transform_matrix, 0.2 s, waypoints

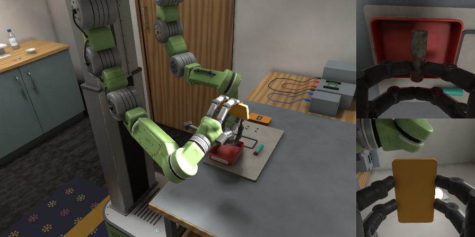R 507 -90 309, 15 96 24, -5 -24 97, 47, tips 19 -32 145, 18 31 145, -18 31 145, -18 -32 145. L 458 39 80, 9 0 -100, -1 100 0, 11, tips 18 16 131, 18 -12 132, -18 -5 129, -18 5 129. Base. Camera 809 -791 750, -50 69 -53, 83 55 -6
right matrix: -0.988 -0.045 0.150 0.507 0.156 -0.240 0.958 -0.090 -0.007 0.970 0.244 0.309; gripper: 0.047; thumb: 0.019 -0.032 0.145; index: 0.018 0.031 0.145; middle: -0.018 0.031 0.145; ring: -0.018 -0.032 0.145
left matrix: -0.996 -0.010 0.085 0.458 -0.010 1.000 0.001 0.039 -0.085 0.000 -0.996 0.080; gripper: 0.011; thumb: 0.018 0.016 0.131; index: 0.018 -0.012 0.132; middle: -0.018 -0.005 0.129; ring: -0.018 0.005 0.129
base: 0.000 0.000 0.000

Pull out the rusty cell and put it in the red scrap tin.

right matrix: -0.988 -0.041 0.150 0.507 0.156 -0.245 0.957 -0.090 -0.003 0.969 0.248 0.309; gripper: 0.032; thumb: 0.018 0.016 0.119; index: 0.018 -0.030 0.100; middle: -0.018 -0.030 0.100; ring: -0.018 0.030 0.102
left matrix: -0.997 -0.008 0.082 0.458 -0.009 1.000 -0.013 0.038 -0.082 -0.013 -0.997 0.031; gripper: 0.000; thumb: 0.018 0.006 0.125; index: 0.018 0.004 0.122; middle: -0.018 0.005 0.123; ring: -0.018 -0.005 0.123
